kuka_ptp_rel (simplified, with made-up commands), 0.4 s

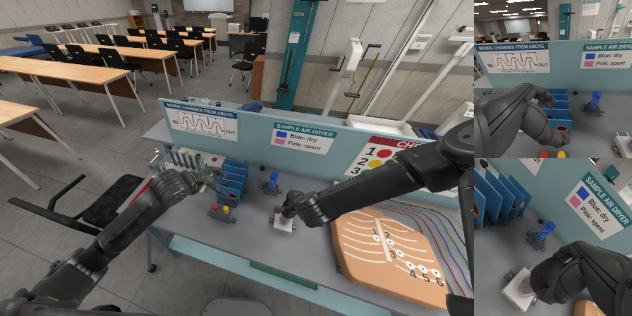R joints 107 34 -146 128 -151 61 -52, 437 -166 140, -1 0 -100, 99 -13 -1, 48, tips 12 8 104, 19 69 105, 3 69 105, -11 63 102, -23 65 92. L joints 17 36 -30 133 27 -73 74, 460 83 237, 11 -60 -80, -99 -17 0, 55, tips 13 -6 105, 20 -73 105, 5 -74 105, -8 -34 56, -18 -33 50. Torso joints 839. Base. Camera 135 6 692, 70 5 -71, 7 -100 0

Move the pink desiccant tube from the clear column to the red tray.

R: PTP_REL {A1 1.40, A2 11.62, A3 1.96, A4 1.28, A5 -5.40, A6 -13.91, A7 -25.85}
R: GRIP(33.4)
L: GRIP(55.8)
